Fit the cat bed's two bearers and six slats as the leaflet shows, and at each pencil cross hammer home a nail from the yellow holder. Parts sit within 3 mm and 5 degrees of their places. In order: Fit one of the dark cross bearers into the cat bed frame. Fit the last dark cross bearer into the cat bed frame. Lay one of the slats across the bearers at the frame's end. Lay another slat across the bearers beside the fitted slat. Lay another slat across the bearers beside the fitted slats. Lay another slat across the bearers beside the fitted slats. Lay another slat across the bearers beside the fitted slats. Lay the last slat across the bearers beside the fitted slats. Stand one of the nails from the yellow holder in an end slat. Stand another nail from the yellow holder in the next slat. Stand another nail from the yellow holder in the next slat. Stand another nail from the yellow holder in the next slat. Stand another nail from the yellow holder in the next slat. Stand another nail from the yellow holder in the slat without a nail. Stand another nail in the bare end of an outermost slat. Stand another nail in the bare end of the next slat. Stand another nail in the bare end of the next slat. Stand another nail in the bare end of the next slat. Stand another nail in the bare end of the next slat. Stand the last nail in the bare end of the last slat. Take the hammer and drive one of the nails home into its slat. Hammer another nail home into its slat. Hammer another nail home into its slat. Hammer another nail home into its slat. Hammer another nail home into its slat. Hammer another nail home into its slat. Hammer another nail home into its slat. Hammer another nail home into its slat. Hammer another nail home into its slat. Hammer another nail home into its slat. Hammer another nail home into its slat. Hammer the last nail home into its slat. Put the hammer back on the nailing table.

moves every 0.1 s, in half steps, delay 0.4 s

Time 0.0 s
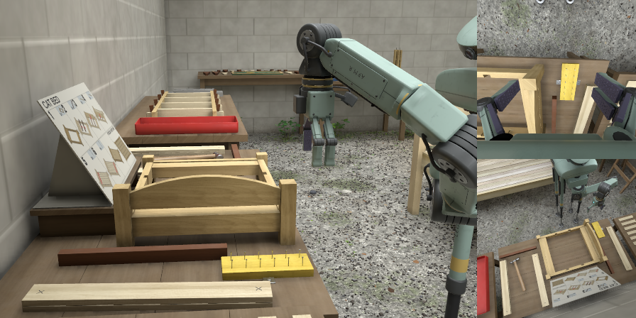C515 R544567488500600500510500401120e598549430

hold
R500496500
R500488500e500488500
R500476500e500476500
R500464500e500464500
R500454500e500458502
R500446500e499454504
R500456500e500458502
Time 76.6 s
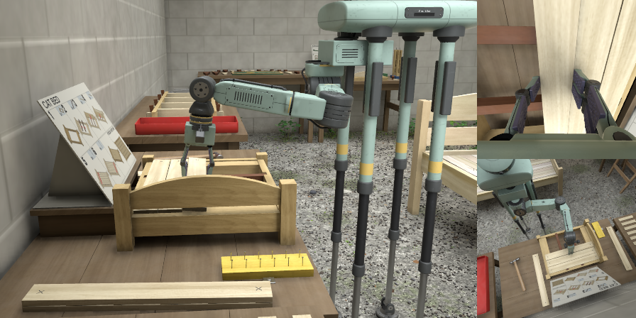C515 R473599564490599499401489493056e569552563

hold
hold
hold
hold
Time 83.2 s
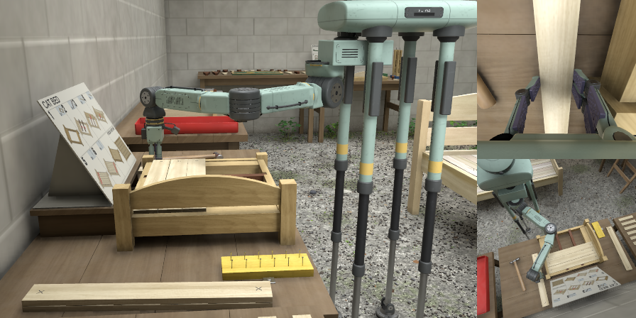C515 R431613642500600500507500400056e508552595

R581436485500504498500e554472456
R575448472500510498500e555474460
R556466464500522498500
R539480462500532498500
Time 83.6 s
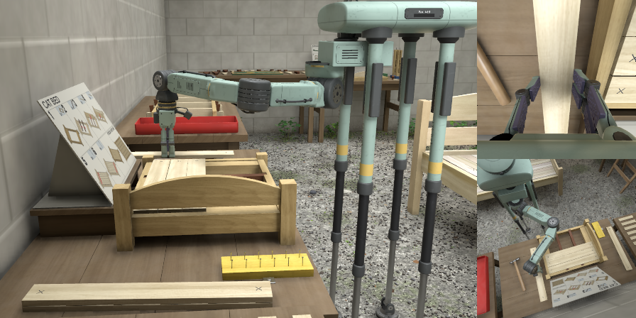C515 R444599642499600500507500400056e516545587

R527488460500538498500
R524492453500538498500
R524494449500540498500
R522498449500538500500e542502476
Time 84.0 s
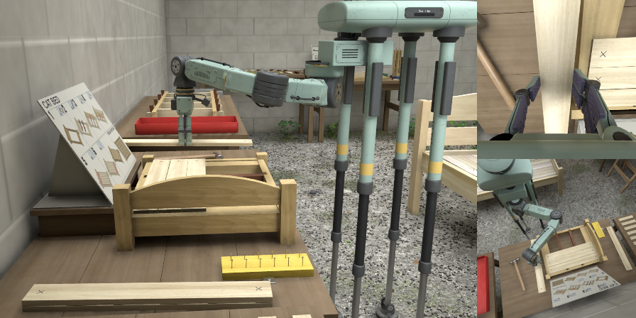C515 R459588637499600500500500400056e527540579

R522498449498538500500e544490479
R521496447498538500500e548472481
R521496447500538500500e545480483
R523496447500538500500e543496483
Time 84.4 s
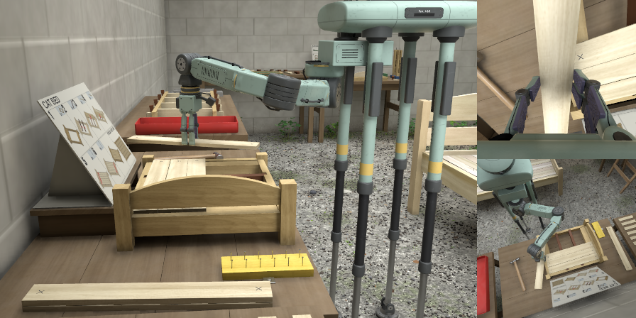C515 R464586628500600500472500404056e535542574

R523498447500538500500e543506483
R522498449500538500500
R522496449500538498500
R522496449498538500500
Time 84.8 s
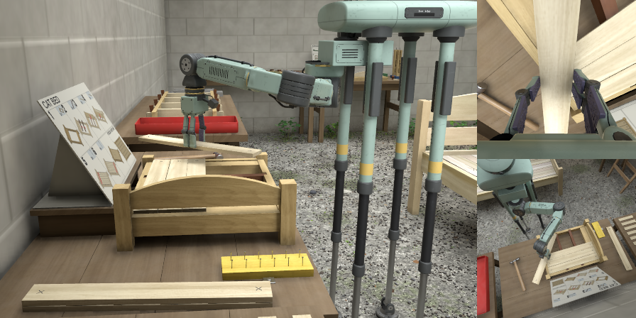C515 R468586617500600500447500415056e544539570

R521498447498538500500e544482491
R520498449500538500500e546470493
R523496447500538500500
R523496447500538500500
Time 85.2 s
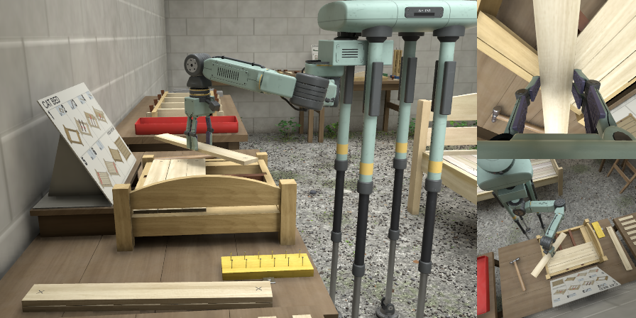C515 R473586606500600500425500434056e553541567

R521498447498538500500
R521498447498538500500
R521502445500536500500e533506495
R522506439500532500500
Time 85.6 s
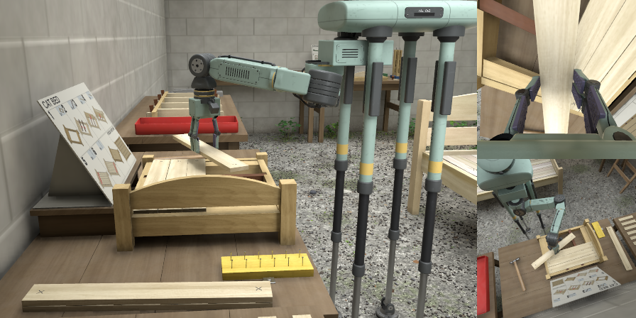C515 R478585596500600500410500457056e562538565

R524514425500520500500
R525518417
R522518428e533510497
R513514454
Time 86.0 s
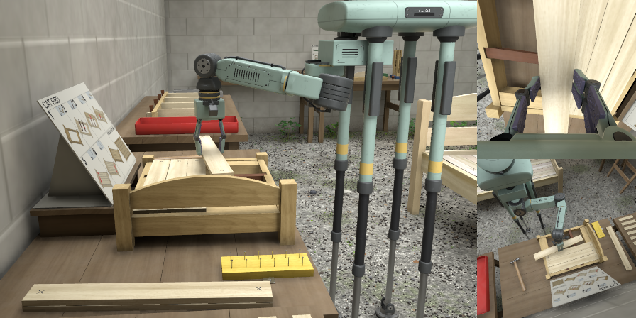C515 R482585585500600500401500483056e569541563

R506506477
hold
hold
hold
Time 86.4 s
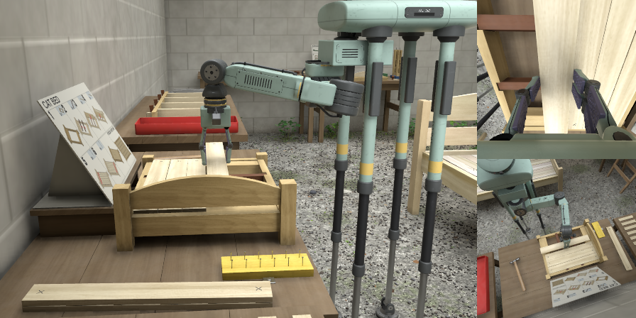C515 R487589569500600501400500492056e576544563

R499510494497500508500
R500522486496500515500
R502528486497500516500
R502526488498500512500
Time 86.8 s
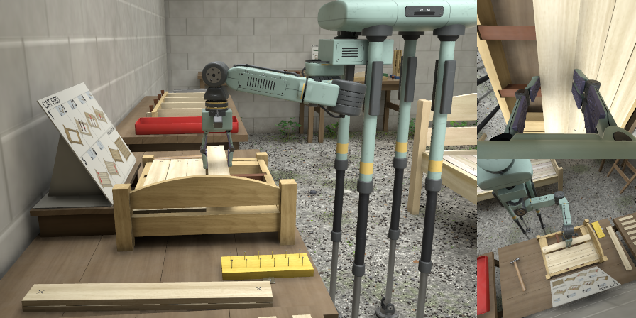C515 R488590566500600500400500492056e577544563

R501524494
R500520500
R499514504
R499508508
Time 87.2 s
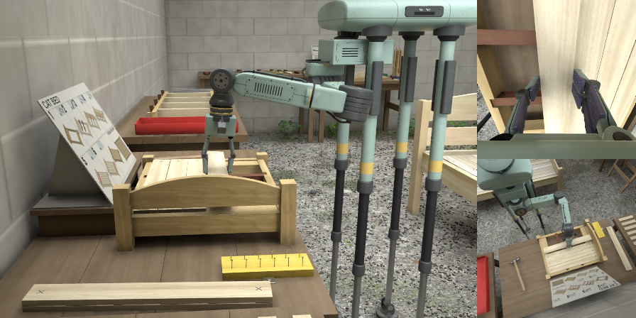C515 R488594564491600498401491492056e582548563

R498502510
R498500510
hold
hold
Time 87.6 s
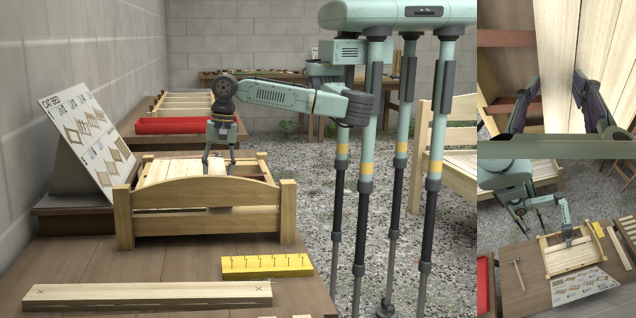C515 R488598564490599497401490492056e583552563

R500502502502500500500
R500506500504500501500e504500499
R498506500
R496500499502500500500
R494498499
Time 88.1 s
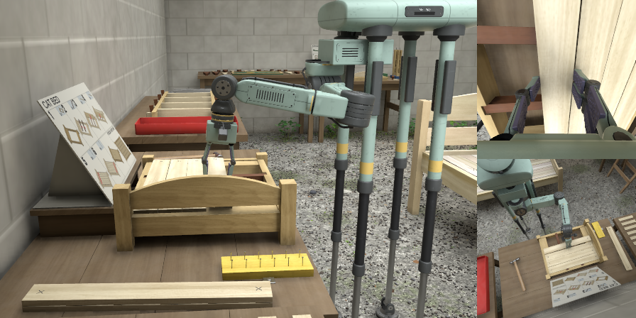C515 R488598565490599497401490492056e583552563

hold
hold
hold
R500500500500500500511
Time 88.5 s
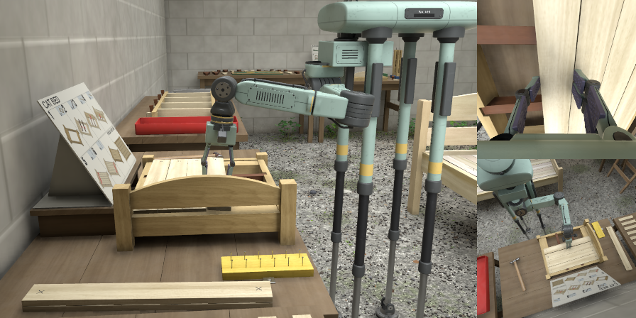C515 R487599565490599499401489493056e583552563

hold
hold
hold
hold
hold
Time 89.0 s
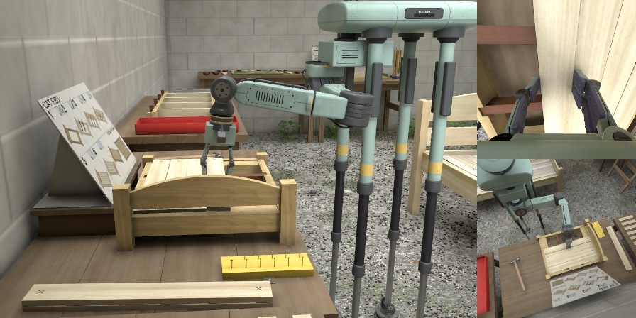C515 R487599565489599499401489492059e583552563

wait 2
R500488500
R500474500
R500458500
R500448500
R500432500e496460501
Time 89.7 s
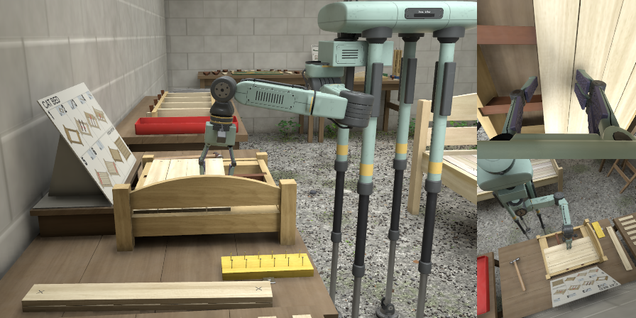C515 R487599564489599499401489492068e583552563

R502422500e491452503
R500420500e493456503
R500426500e489460504
R500444500
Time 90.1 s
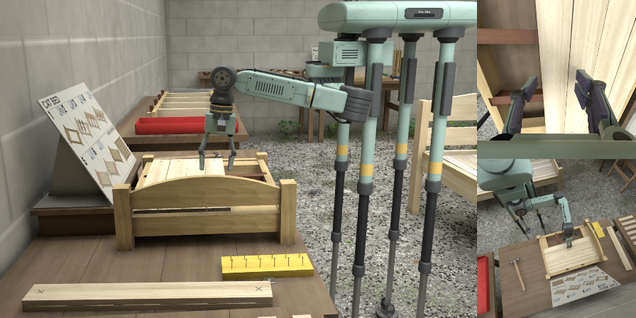C515 R487590564489599499401489492068e582549563

R500462500
R500482500
R500494500
hold
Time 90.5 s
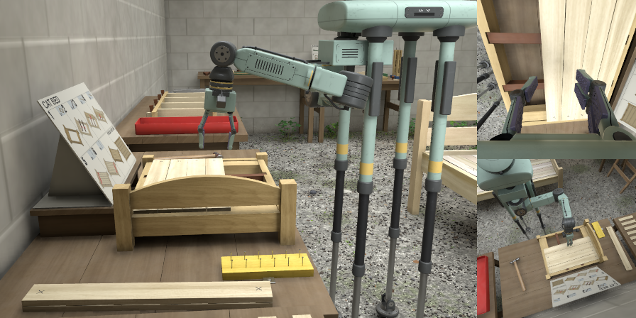C515 R487574565489599499401489492068e581540563

hold
B500501500
B500503500
B500506500
B500510500
B499514500
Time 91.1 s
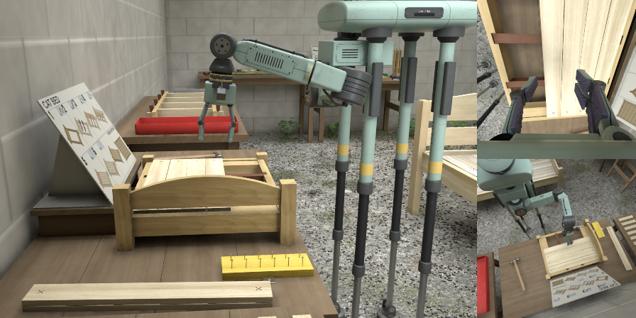C515 R487571564489599499401489492068e580537564

B499517500
B499520500
B499523500
B499526500
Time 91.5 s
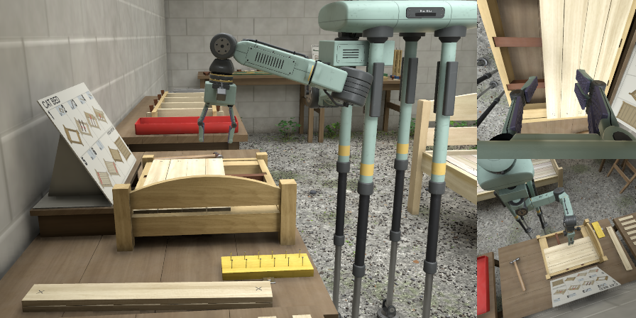C515 R487571562489599499401489492068e580537561

B499529500
B499531500
B499534500
B499537500
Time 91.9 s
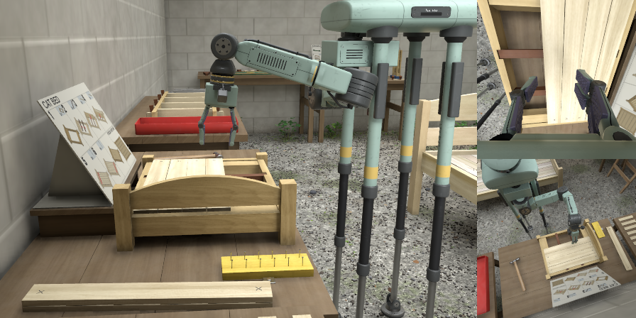C515 R489571553489599499401489492068e581537553

B499540501
B498541501
B498543500
B498544500
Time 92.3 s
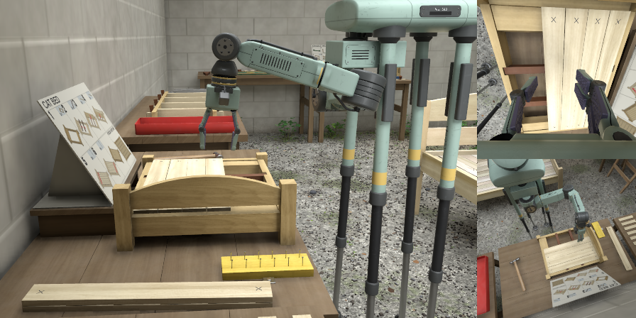C515 R490571540489599499401489492068e582537541

B499545500
B498546500
B498547500
B498547500
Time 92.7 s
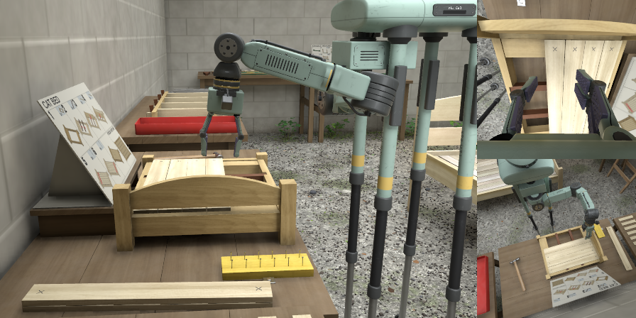C515 R492571523489599499401489492068e585537524

B499548500
B499548500
B498547500
B498547500
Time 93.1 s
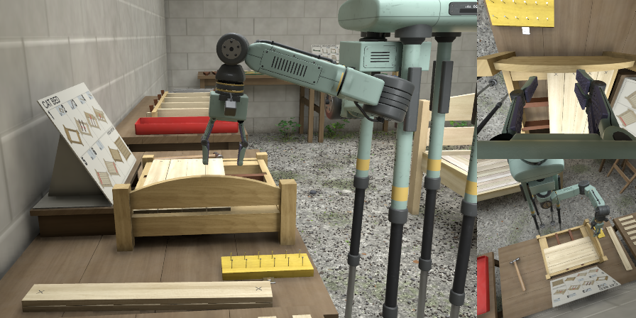C515 R494571504489599499401489492068e587537505

B498547500
B498545501
B498544501
B499542500
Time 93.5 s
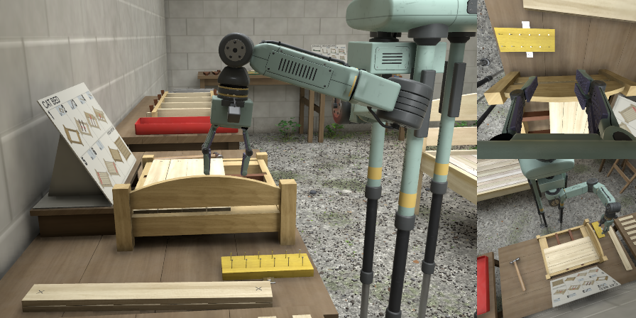C515 R496571484489599499401489492068e589537486

B499540500
B499538500
B498536500
B499534500
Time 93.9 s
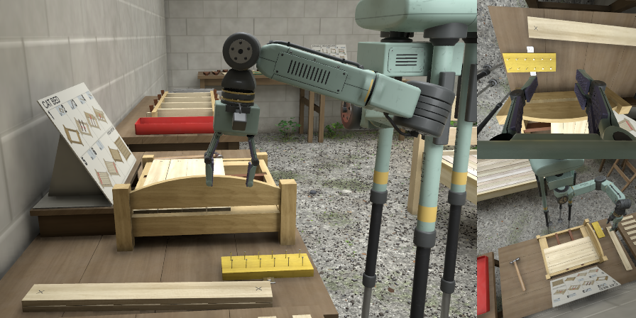C515 R499571465489599499401489492068e591537467

B499532500
B499529500
B499526500
B499523500
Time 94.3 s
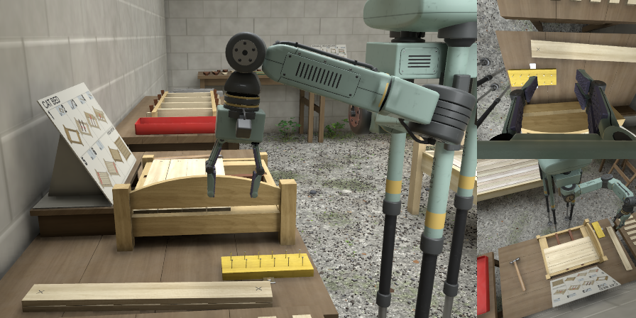C515 R501571450489599499401489492068e593537451

B499520500
B499516500
B500513500
B500510500
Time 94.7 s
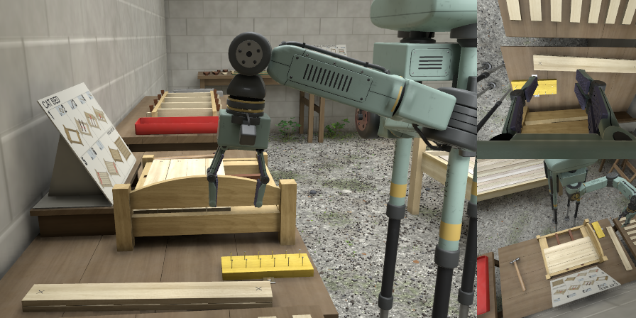C515 R502571438489599499401489492068e594537439

B500506500
hold
hold
hold
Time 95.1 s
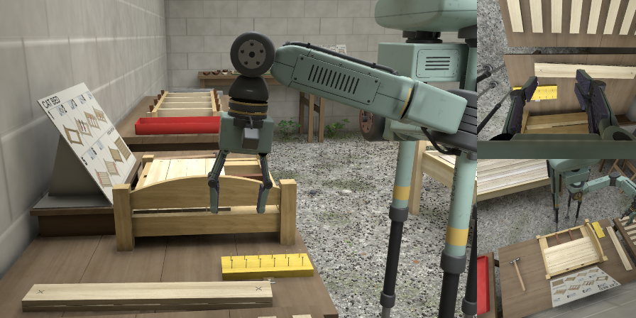C515 R503571432489599499401489492068e595537432

hold
R496502501500496500500
R491506503500488500500
R483510503502480498500
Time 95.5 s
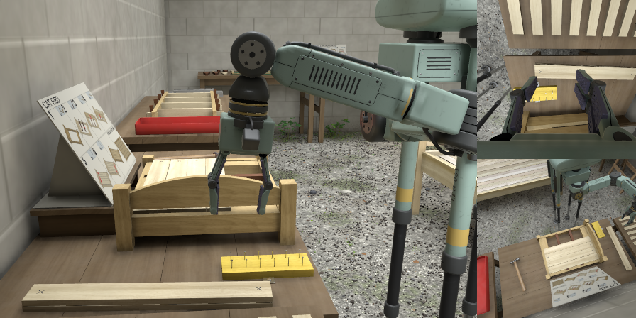C515 R503571431489599499401489492068e595537430

R479514505502472498500
R474518508502466498500
R472520510500464498500
R470518507500464498500e469490503
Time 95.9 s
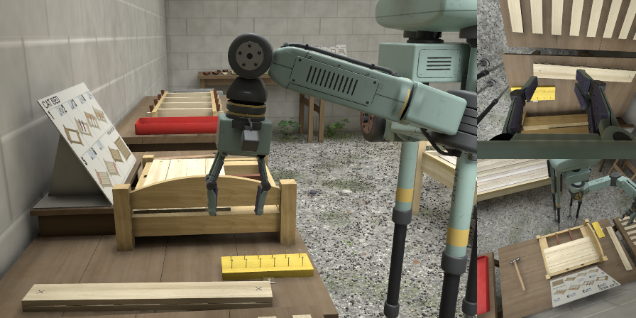C515 R501571431490599499401490487068e595537430

R470518507502464498500
R470518507502462498500
R470518509502464498500
R470518507502464498500
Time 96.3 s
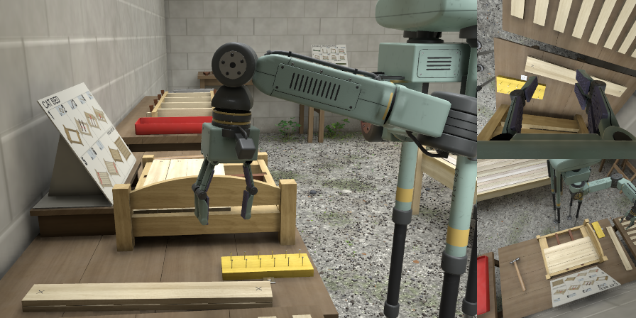C515 R496575433492600498407491464068e589538430

R470518507502464498500
R470520507502462498500e471496505
R470520507500462498500
R470518507500464500500
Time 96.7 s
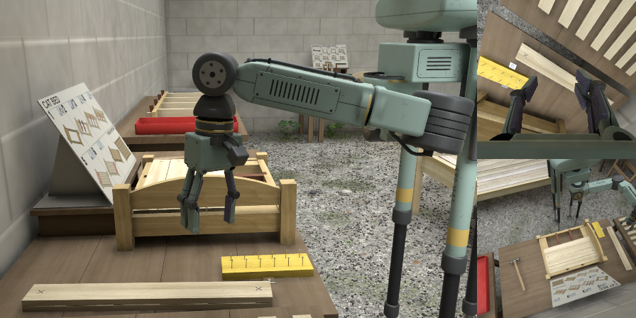C515 R490579434494600498420494440068e583537431

R472518510502464500500
R472518508502464498500
R472518508502464498500
R474518508502464498500
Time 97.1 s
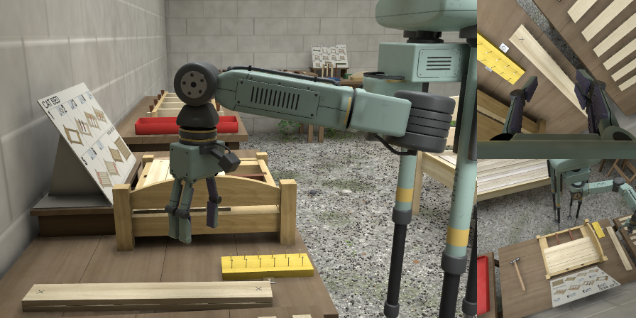C515 R484583436496600498439496421068e576537432

R474518508502464498500e474502508
R470522507502462498500e466498511
R466528511500464498500
R464530510500466498500
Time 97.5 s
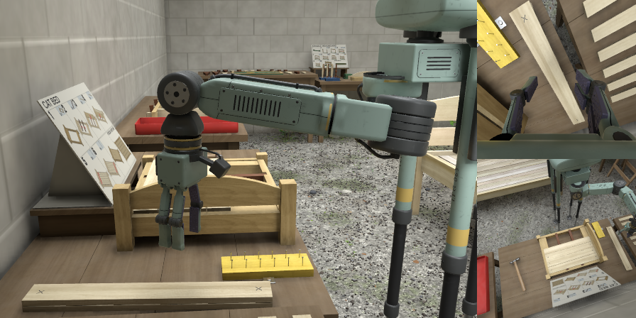C515 R478587437498600498461498408068e569538433

R466532511502468498500
R472524508502476500500
R481516505500484500500
R492506501
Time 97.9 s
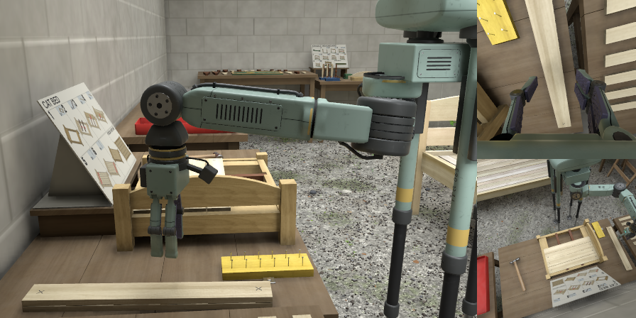C515 R472592439500600499487499401068e563539435

hold
hold
R498512502
R493524503
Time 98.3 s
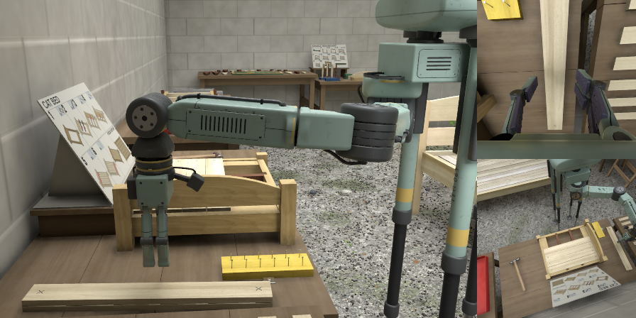C515 R466596440501600500503500400068e556542437

R487542504
R485552504e487524504
R488550502e493522503
R491544503500502502500e496516501
R496538501e498518500
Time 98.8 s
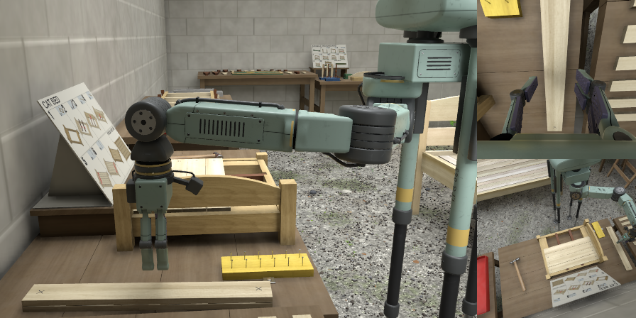C515 R466598441501600500502500400068e556543438

R500534502e502518498
R500530500
R500528500
R500516500
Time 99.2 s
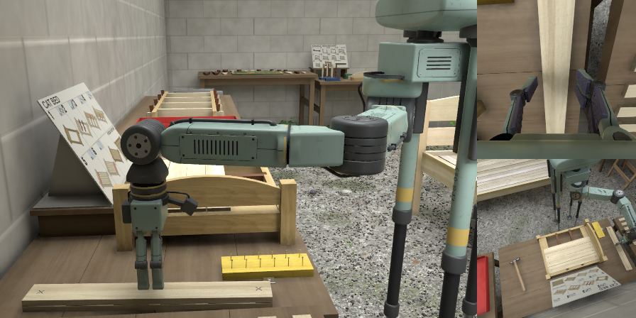C515 R463609441500600500502500400068e553548438

R500506500
hold
R500500500500500500477
hold
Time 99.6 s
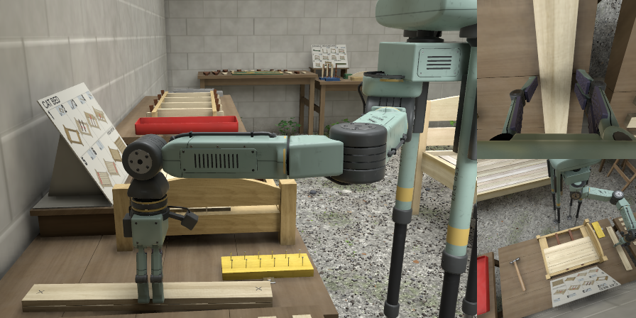C515 R463615441500600500502500400068e554551438

hold
hold
hold
hold
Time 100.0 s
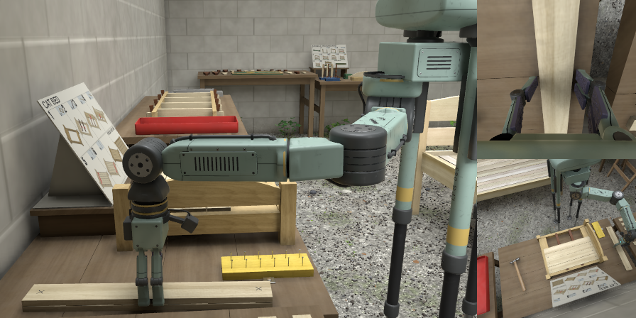C515 R463616441500600500502500400065e554552438

hold
hold
hold
hold
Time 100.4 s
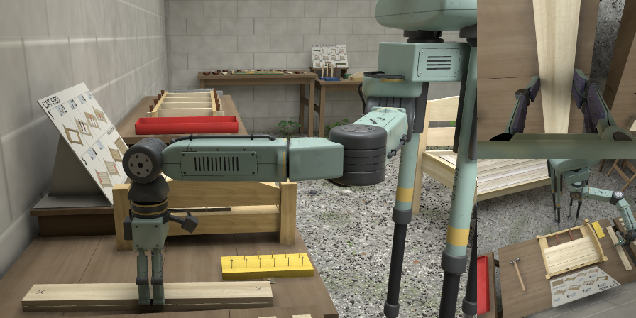C515 R463616441500600500502500400057e554552438

R500484500
R500466500
R504444501
R510430502e509464497
R520412501e517450495
R528400500e525448494
